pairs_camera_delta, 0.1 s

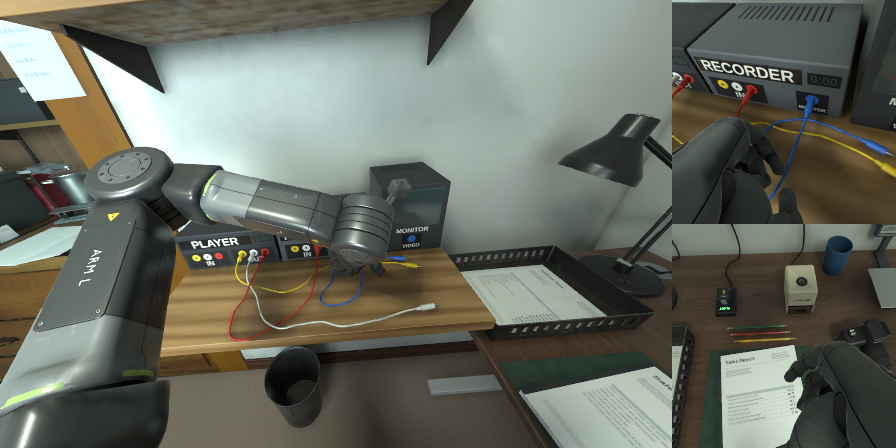R 459 137 170, -8 45 89, 89 43 -13, 50, tips 15 2 125, 15 91 125, 7 43 74, -10 40 66, -21 39 60. L 73 97 482, 49 64 60, 62 23 -75, 5, tips 18 -32 107, 18 -62 108, 7 -43 74, -10 -40 66, -22 -39 59. Base. Head 33 22. Camera 407, -9 -86 -50

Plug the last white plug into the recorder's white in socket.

R: grip=-1 thumb thumb_x=+0 thumb_y=+0 thumb_z=+0 index index_x=+0 index_y=-1 index_z=+0 middle middle_x=+0 middle_y=+0 middle_z=+0 ring ring_x=+0 ring_y=+0 ring_z=+0 little little_x=+0 little_y=+0 little_z=+0 | L: position x=+25 y=+9 z=-11 rotation rx=+1.7 ry=+7.0 rz=+6.4 grip=+1 thumb thumb_x=+0 thumb_y=+0 thumb_z=+0 index index_x=+0 index_y=+0 index_z=+0 middle middle_x=-1 middle_y=+0 middle_z=+0 ring ring_x=+0 ring_y=+0 ring_z=+0 little little_x=+0 little_y=+0 little_z=+0 | base forward=+0 left=+0 turn_left=+0.0
